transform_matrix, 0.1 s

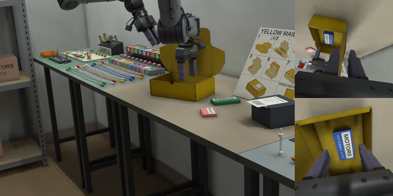R 434 -8 910, 0 0 -100, -100 -8 0, 67. L 497 217 1030, 5 -55 -83, 100 8 0, 23. Base. Camera -969 -1135 1327, 69 67 -27, 68 -73 -7
right matrix: 0.080 -0.997 0.003 0.434 -0.997 -0.080 0.001 -0.008 0.000 -0.003 -1.000 0.910; gripper: 0.067
left matrix: -0.063 0.997 0.045 0.497 0.829 0.078 -0.553 0.217 -0.555 0.003 -0.832 1.030; gripper: 0.023
base: 0.000 0.000 0.000

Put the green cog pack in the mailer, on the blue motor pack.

right matrix: 0.111 -0.994 0.002 0.432 -0.994 -0.111 0.000 -0.043 0.000 -0.002 -1.000 0.946; gripper: 0.080
left matrix: -0.063 0.997 0.046 0.497 0.829 0.078 -0.553 0.217 -0.555 0.003 -0.832 1.030
